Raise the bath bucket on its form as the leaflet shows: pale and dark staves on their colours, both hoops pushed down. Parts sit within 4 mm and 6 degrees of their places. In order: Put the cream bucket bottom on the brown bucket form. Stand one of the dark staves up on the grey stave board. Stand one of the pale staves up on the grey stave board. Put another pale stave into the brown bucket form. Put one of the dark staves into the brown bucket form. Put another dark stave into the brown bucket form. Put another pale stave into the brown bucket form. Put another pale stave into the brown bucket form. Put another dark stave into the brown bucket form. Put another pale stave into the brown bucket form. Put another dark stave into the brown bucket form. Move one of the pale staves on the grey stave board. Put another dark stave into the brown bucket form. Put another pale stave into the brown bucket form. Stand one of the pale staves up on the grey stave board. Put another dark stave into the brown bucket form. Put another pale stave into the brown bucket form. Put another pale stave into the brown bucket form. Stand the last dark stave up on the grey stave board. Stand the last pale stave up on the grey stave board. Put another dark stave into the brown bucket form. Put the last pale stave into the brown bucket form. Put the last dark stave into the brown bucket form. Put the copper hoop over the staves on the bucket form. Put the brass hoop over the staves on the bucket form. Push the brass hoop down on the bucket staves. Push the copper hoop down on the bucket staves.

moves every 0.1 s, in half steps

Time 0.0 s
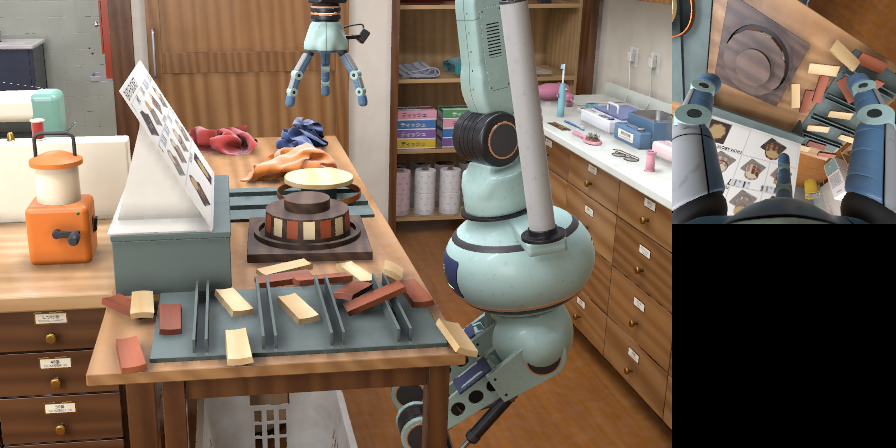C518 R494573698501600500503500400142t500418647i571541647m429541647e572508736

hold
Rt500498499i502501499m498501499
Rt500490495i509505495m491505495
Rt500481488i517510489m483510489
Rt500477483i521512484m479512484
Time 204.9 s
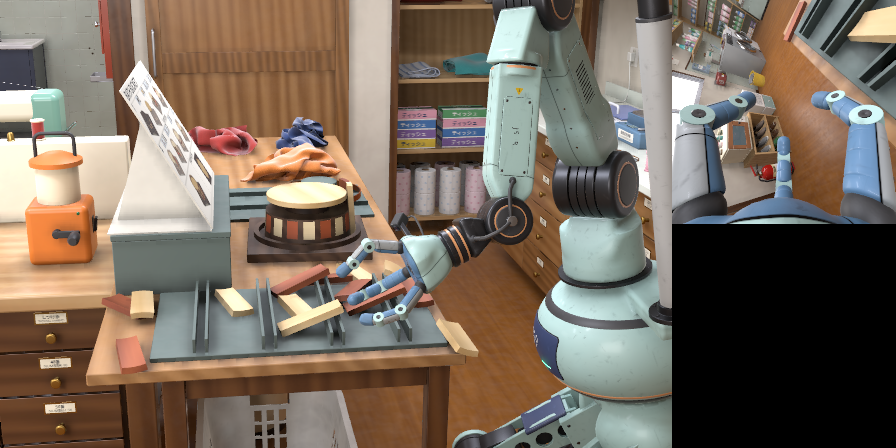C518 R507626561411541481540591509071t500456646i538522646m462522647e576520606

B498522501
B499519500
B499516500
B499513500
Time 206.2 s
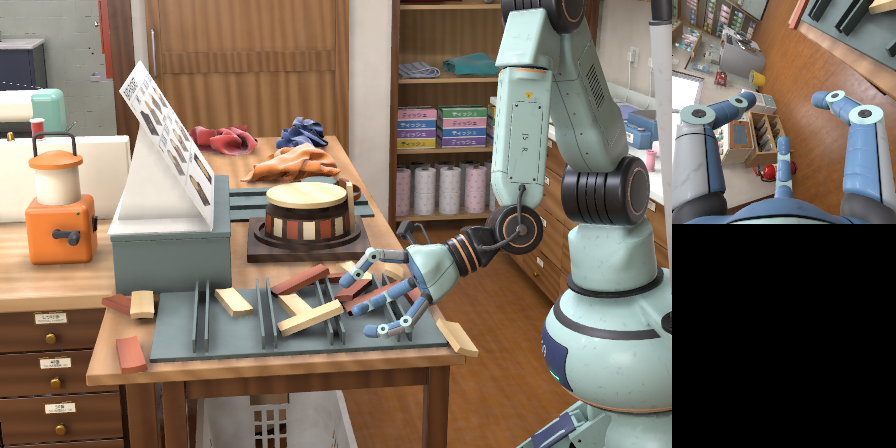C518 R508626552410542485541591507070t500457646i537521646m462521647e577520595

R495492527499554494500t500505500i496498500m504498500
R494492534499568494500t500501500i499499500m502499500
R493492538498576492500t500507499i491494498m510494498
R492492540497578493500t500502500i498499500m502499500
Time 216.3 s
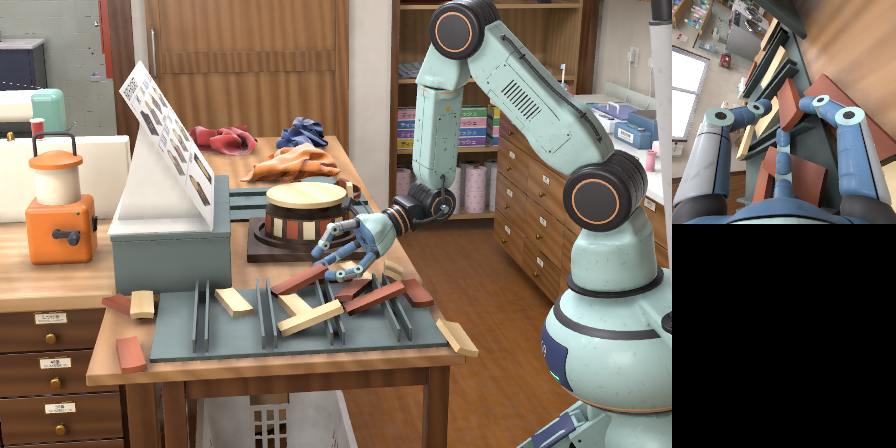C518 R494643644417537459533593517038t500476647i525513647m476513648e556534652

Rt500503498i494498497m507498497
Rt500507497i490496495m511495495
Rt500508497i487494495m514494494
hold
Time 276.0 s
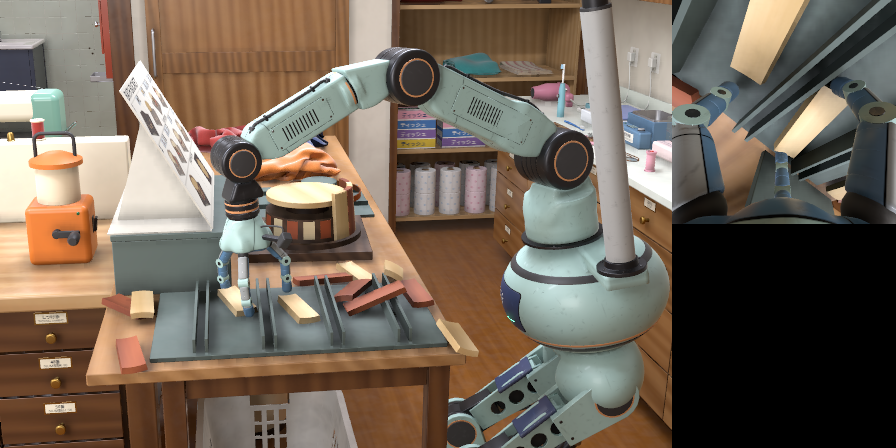C518 R462651626509599504410510458117t500436649i560529647m438531647e530557657

R500484500
R500466500
R500448500
R500424500
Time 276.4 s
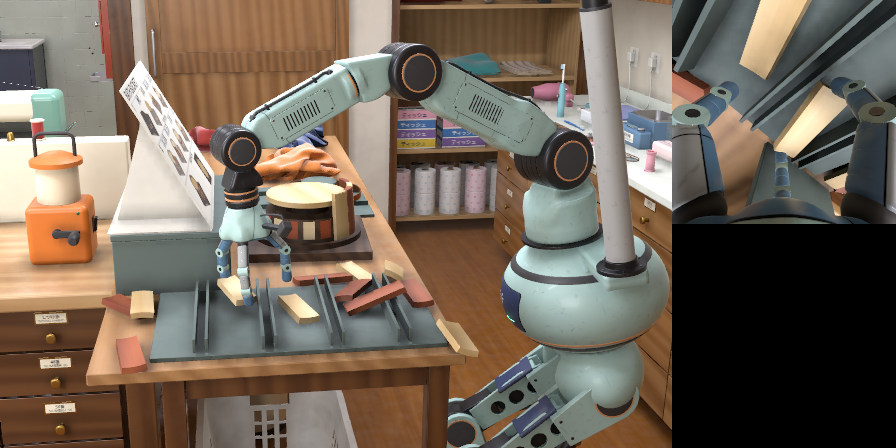C518 R462644627509599503410510458117t500436649i559529647m438531647e532554658

R502406500502502500500
R502398498502504500500
R500408498502512498500
R495438497502532498500
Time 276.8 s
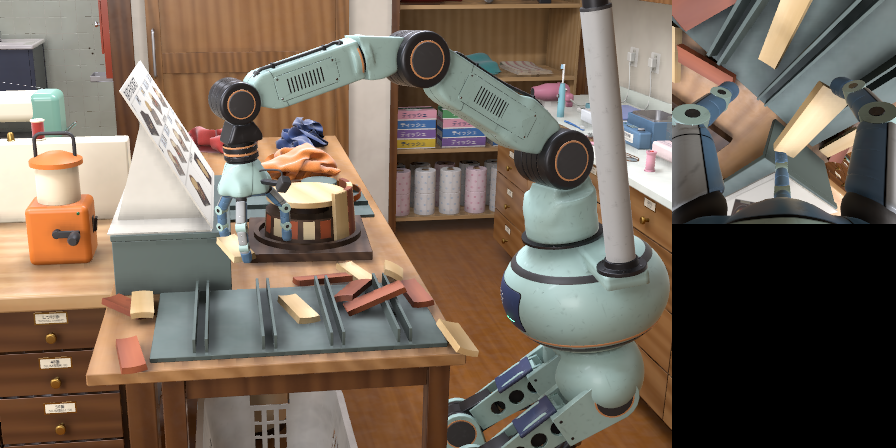C518 R462623626510599504408510463117t500436649i559529647m438531647e535549659

R495474495501550496500
R495492493503560493500
R493496493505564493500
R495500493505566493500
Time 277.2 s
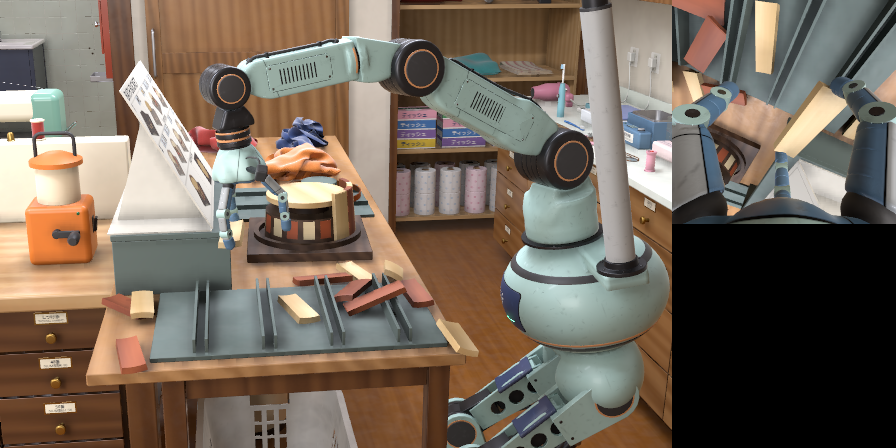C518 R461619625515599501401515504117t500436649i559529647m438531647e532554658

R497500493504566491500
R497500494506564491500
R497500496506562491500
R499498496508564490500
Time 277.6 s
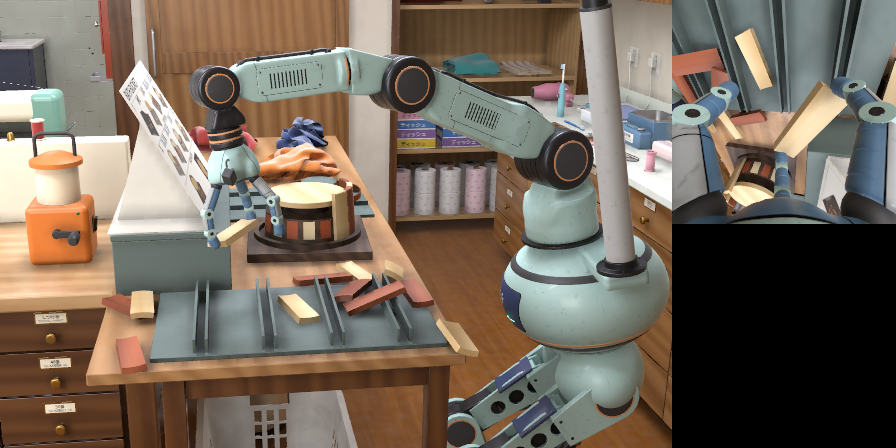C518 R460619623521598497416519550117t500436649i559529647m438531647e528561657

R499498496508564490500
R501500496510564490500
R501498496510564490500
R504500497512564488500
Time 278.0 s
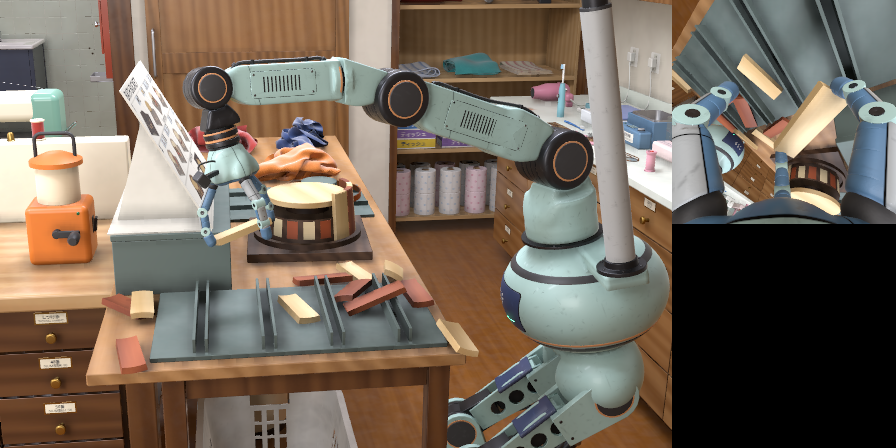C518 R461619622526596493450519585117t500436649i559529647m438531647e525567657

R504502499513564485500
R504522499512552488500
R504546499508540490500
R502576502503522495500
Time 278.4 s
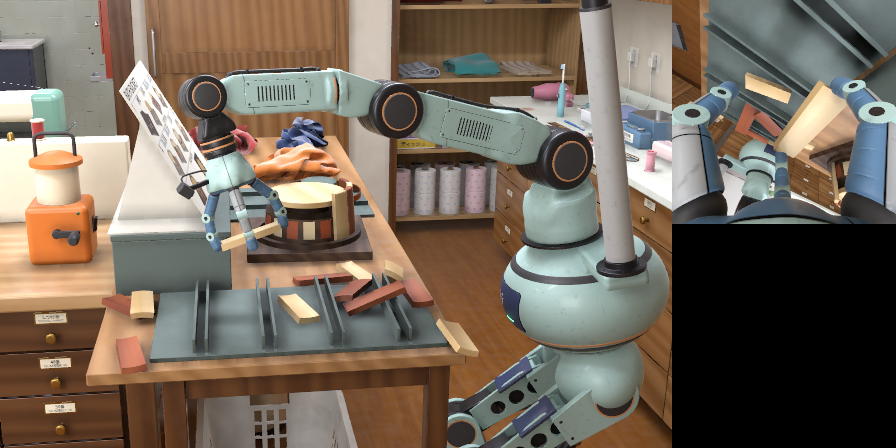C518 R462623622531594490489514598117t500436649i559529647m438531647e524571657

R498596502
R498586500
R500560498
R500536500
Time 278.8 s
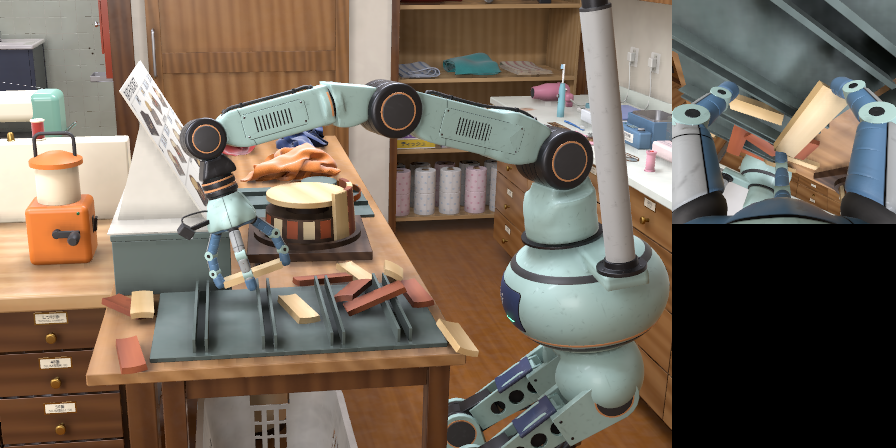C518 R462641622532594489492514599117t500436649i559529647m438531647e523572658

R500516500
hold
R500500500
hold
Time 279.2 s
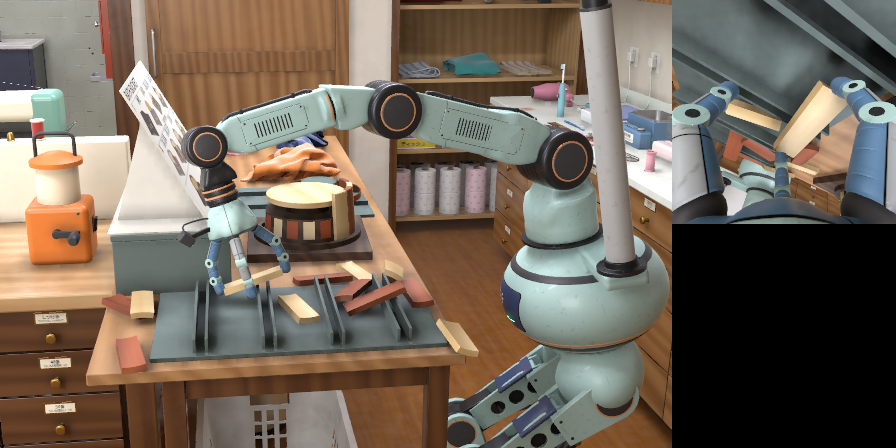C518 R462643622531594489492514599117t500436649i559529647m438531647e523572658

hold
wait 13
R498502500
R498506502
R498508502
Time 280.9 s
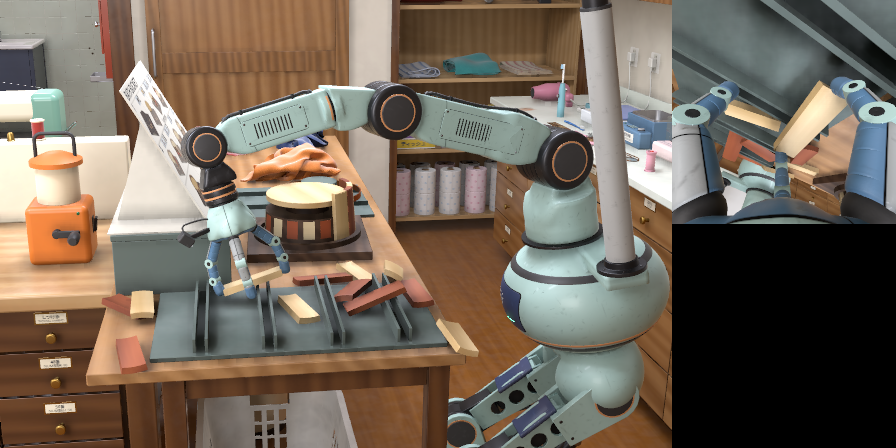C518 R461644622531594489492514599117t500436649i559529647m438531647e523572658

R496508503
R498508502
R500508502
R500506500
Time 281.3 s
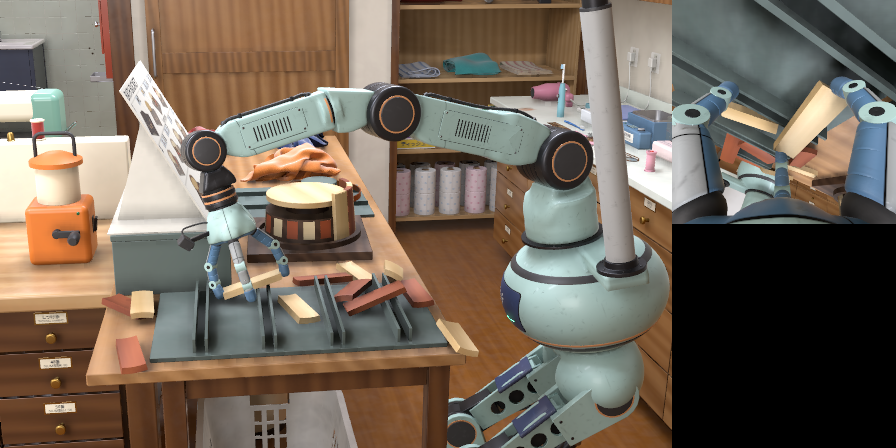C518 R461645623531594489492514599117t500436649i559529647m438530647e523573658

R500506500
R500500500i486497501
hold
hold
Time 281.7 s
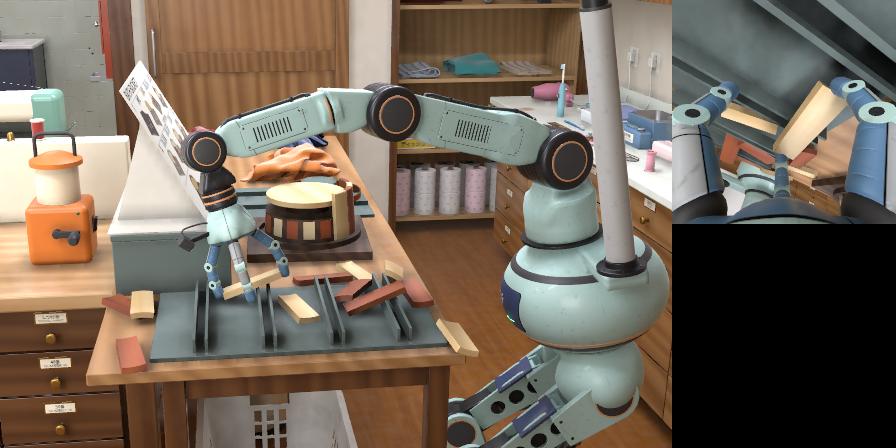C518 R461645623531594489492514599116t500436649i559529647m438530647e523573658

hold
hold
hold
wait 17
Ri487496501m514496502
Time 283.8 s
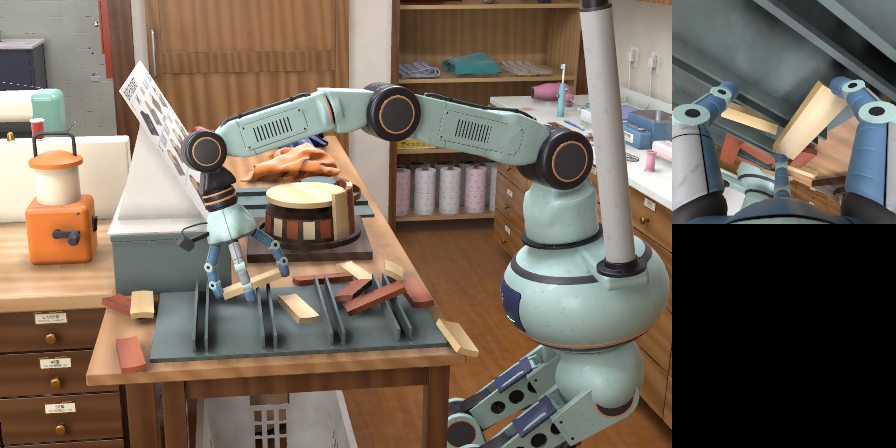C518 R461645623531594489492514599116t500436649i559528647m438530647e523573658

Rt500499500i489498501m512497502
Rt500493499i498503501m504502501
Rt500488498i507508500m496506500
Rt500488498i508509499m494507499
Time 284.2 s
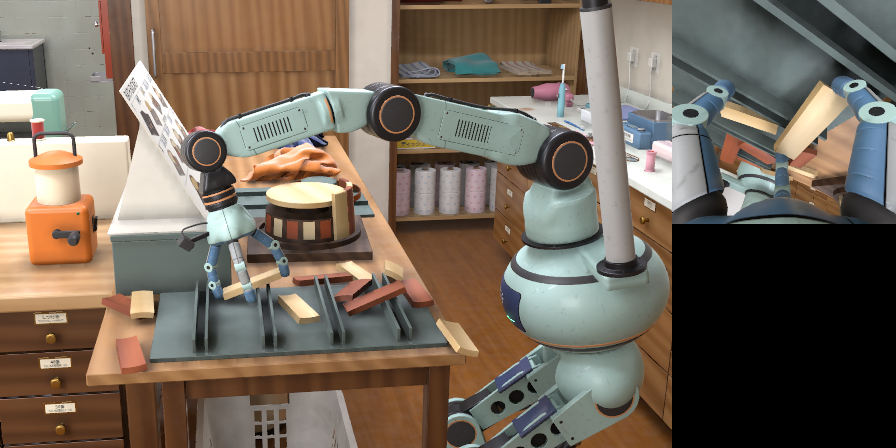C518 R461645623531594489492514599124t500430648i562531648m437533647e523573658

Ri507509499m494508499
Ri503505499m497504499
hold
Ri499500500
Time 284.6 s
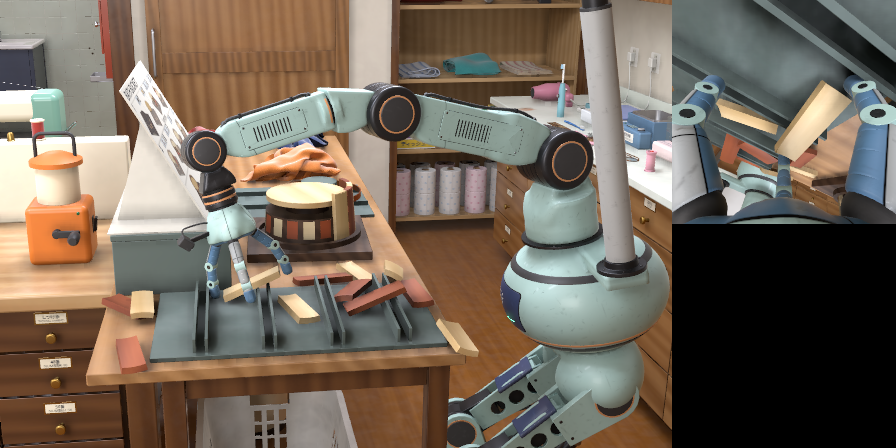C518 R461645623531594489492514599140t500422647i568539647m432539646e523573658

hold
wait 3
R498496500
R498492500
R496482501500498500500
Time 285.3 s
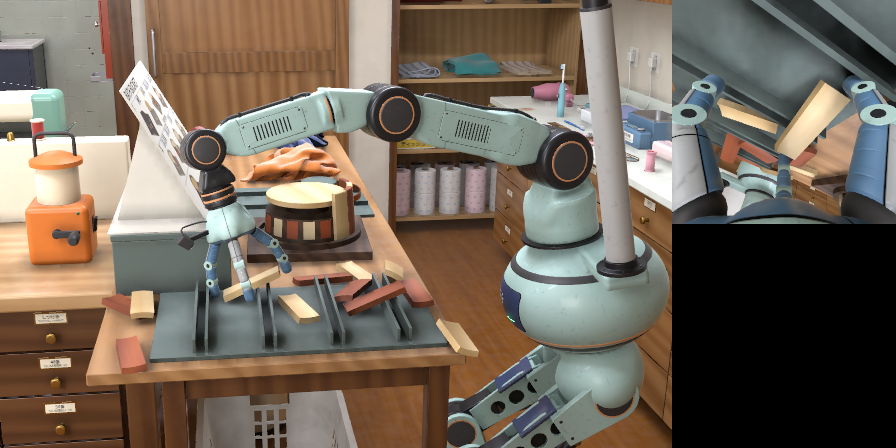C518 R461645623531594489492514599140t500422647i567539647m432539646e523573658

R494470501500496500500t500501500i499499500m502499500
R503466504496480499500t500512500i490494500m511494500
R520468508491456498500m511494500
R533472514487438496500t500510500i491494500m510494500
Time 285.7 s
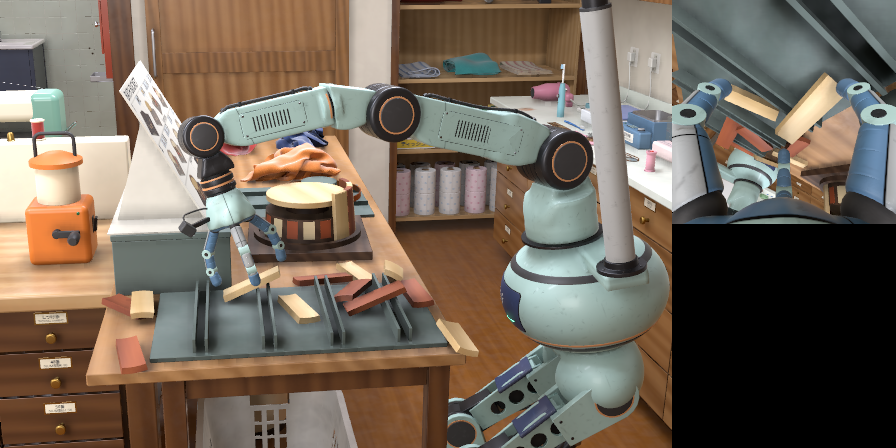C518 R462638624533594491475517595121t500432647i559534647m441534647e523572658

R540476517485428495500t500505500i491495500m510494500
R542476518484426493500t500504500i490494500m511494500
R544476518486426491500t500505500i490495500m511494500
R544476518488424488500t500507500i490495500m511494500
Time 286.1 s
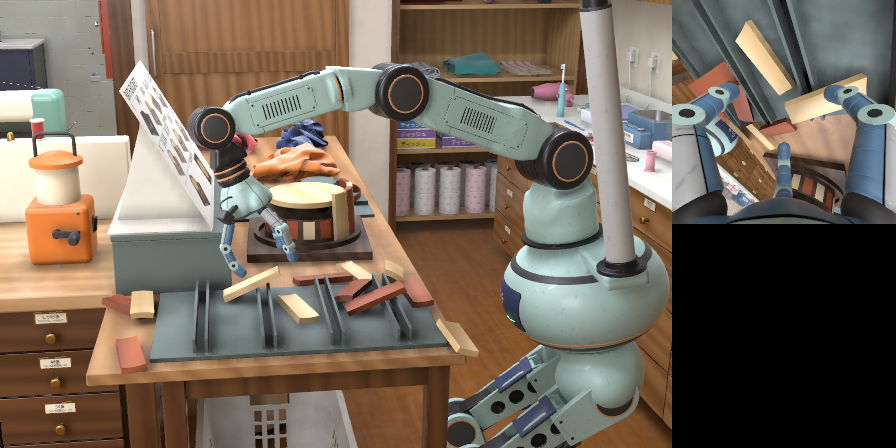C518 R471633628540592500431530566099t500438647i549528647m453527646e527563658

R542478516489424486500t500508500i490494500m511494500
R542478516491424483500t500509500i490494500m510494500
R542476516495426483500t500509500i490494500m509494500
R543476514497426484500t500509500i495497500m504497500
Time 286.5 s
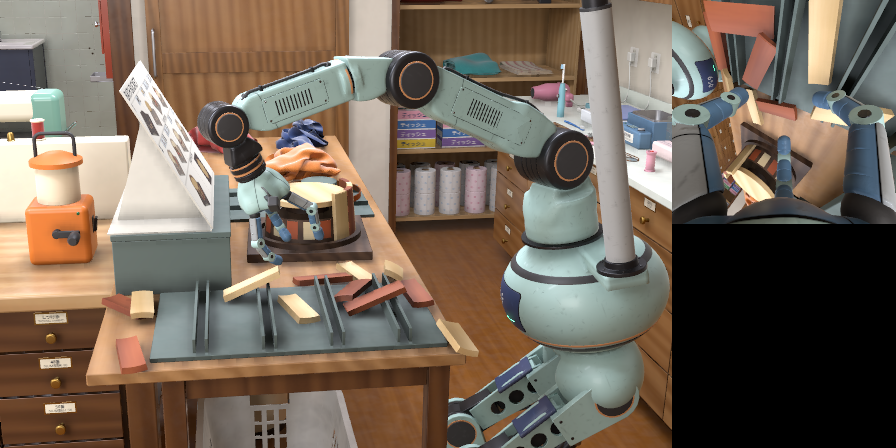C518 R481628632545588518411542518074t500449647i537521647m465520647e531557656

R545476514499424482500t500511500i495497500m504498500
R543478514500426482500t500512500m502499500
R542478514505426483500t500503499i493496498m506497499
R533480510507426482500t500510497i483490494m516491495
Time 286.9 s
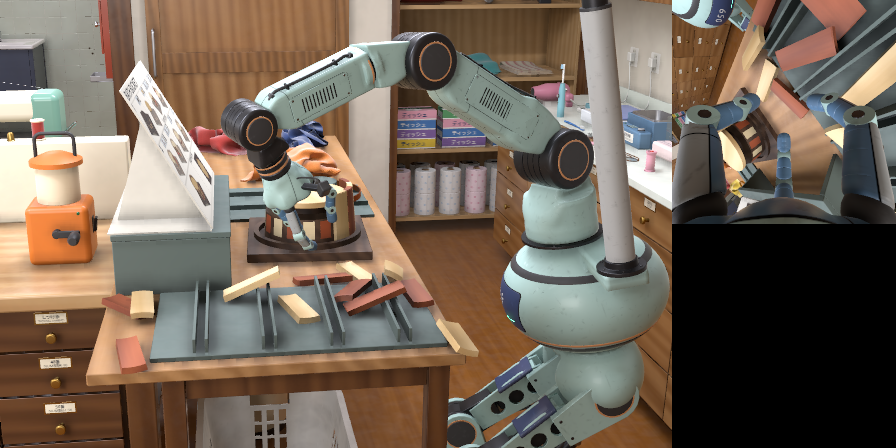C518 R490622636539582542421553469058t500461647i532518647m469518646e538548653

R515484503509426482500t500506499i494496499m506497499
R493488495509426484500t500513498i490494497m510494497
R480492490512428488500t500498502i509505503m491505503
R475494489514426489500
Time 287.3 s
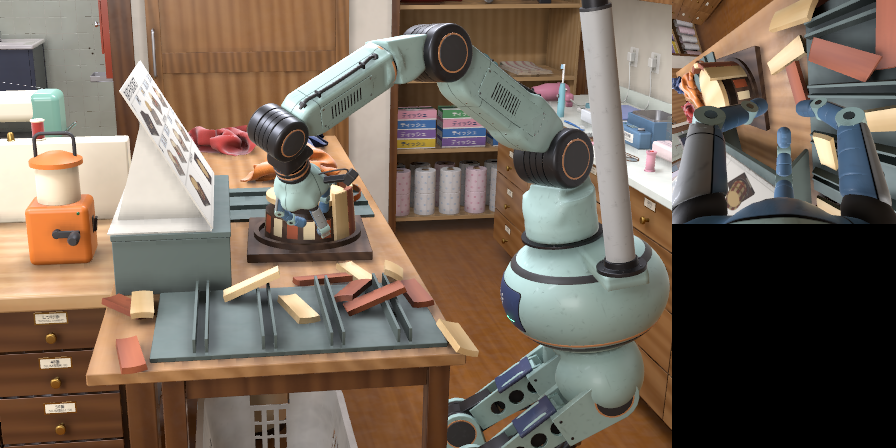C518 R489619636519575563455564437037t500470645i522512644m479512644e543545647

R475494489515426491500
R473494489515426493500
R474494491517426495500t500499500i502501500m498501500
R476494490518428497500
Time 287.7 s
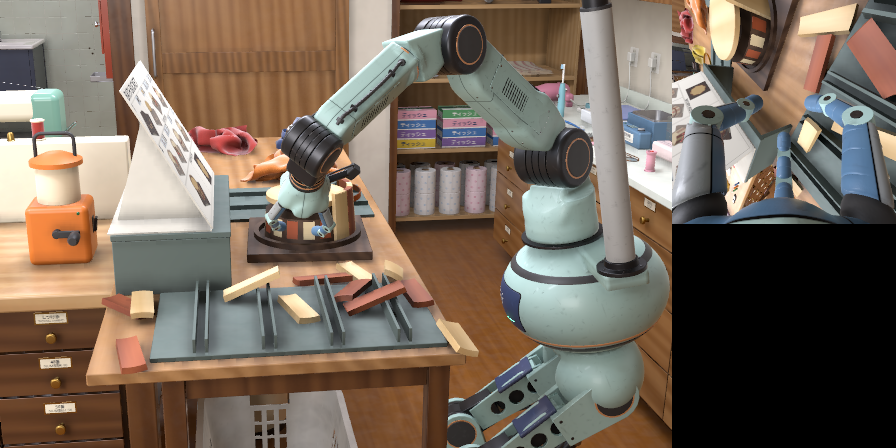C518 R482618635485567573497573432055t500464647i531518647m469518647e549541645

R476492490516426501500
R476492492517426503500
R476494494517426505500
R477498496516426507500
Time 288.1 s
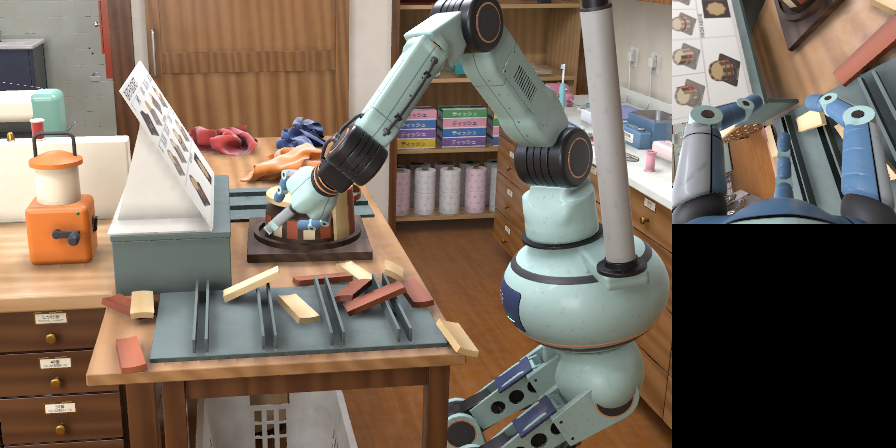C518 R476616633447558562530581450056t500464647i531518646m469518647e557532649

R481506498514426509500
R488518500514428509500
R497532505512428512500
R502542508509428513500
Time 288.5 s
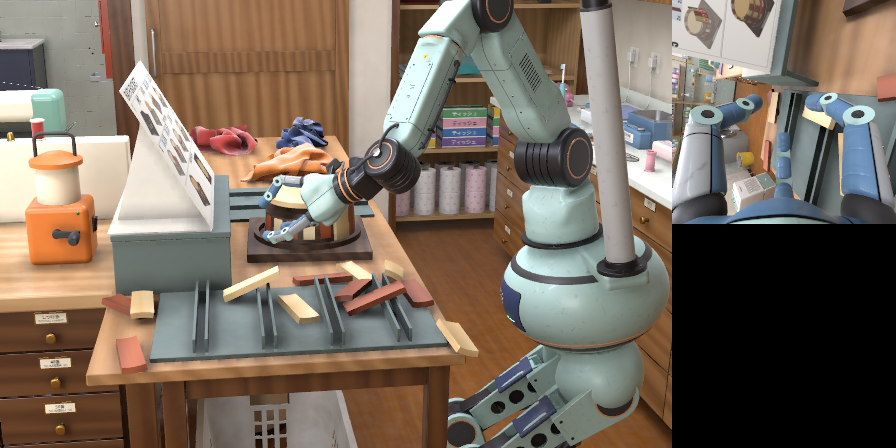C518 R472619632417547530543588481056t500464647i531518646m469518647e562525657

R503544507507428513500
R503540506504440511500
R503534506502458508500
R501524504501474504500
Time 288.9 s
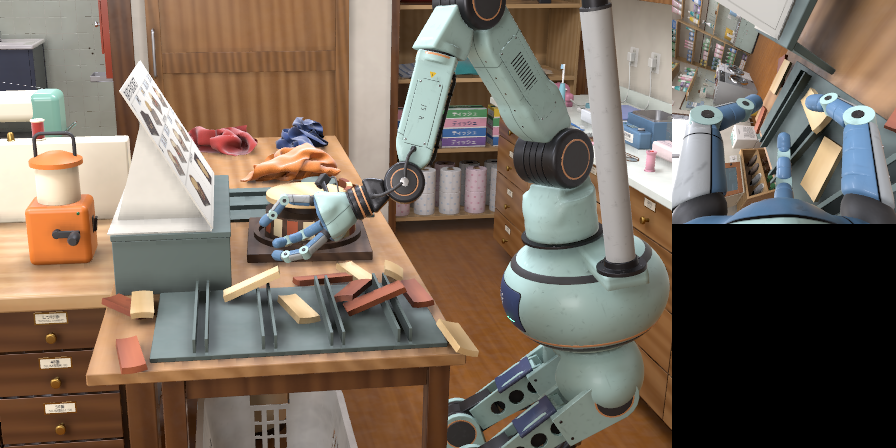C518 R473628632409540493540592504056t500464647i531518646m469518647e558525663

R500514502
R500506500498498500500
hold
hold
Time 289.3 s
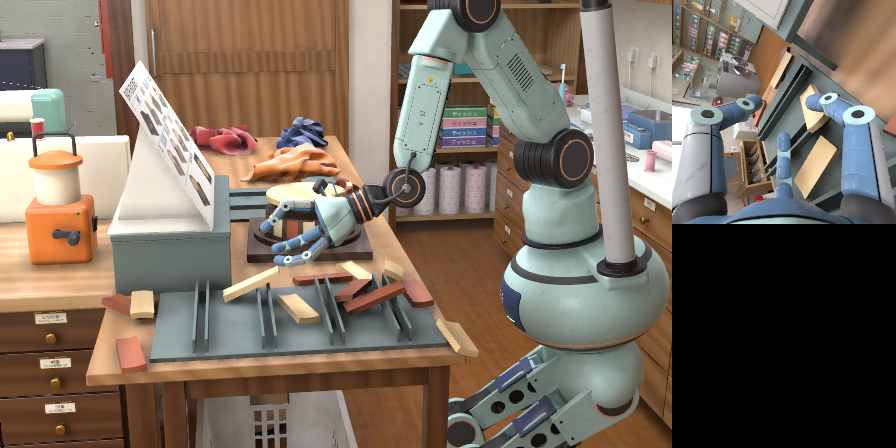C518 R473629631409539488539592505056t500464647i531518646m469518647e557526664

hold
R499508504500502500500
R499518506
R499526506502504498500
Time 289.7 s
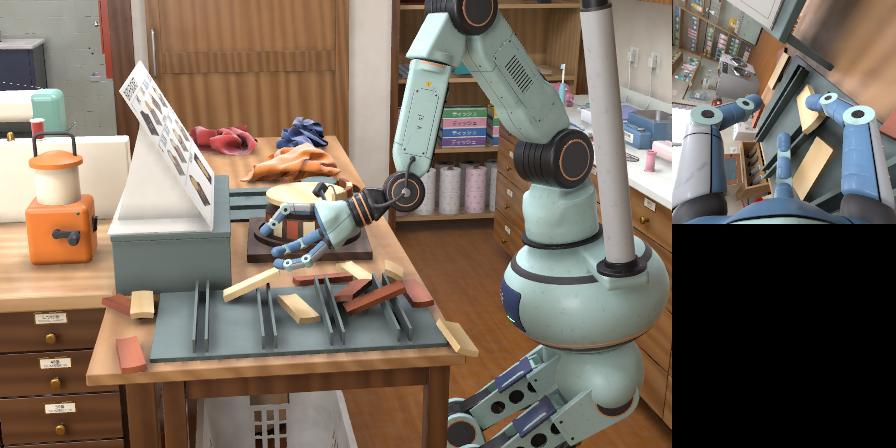C518 R473632632409540489539592505056t500464647i531518646m469518647e556527663

R501528506501504496500
R501522504
R500512502
R500506500
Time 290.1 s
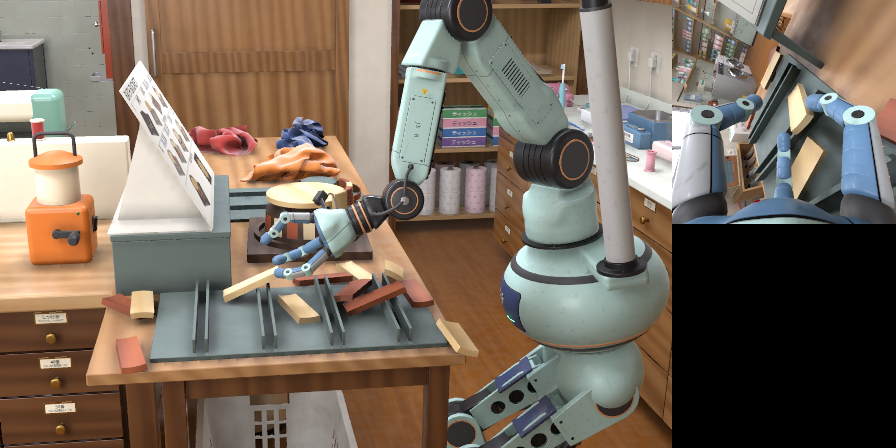C518 R473636633409541491541591505056t500464647i531518646m469518647e553529661

hold
hold
R500504500
R500508500
R500510500
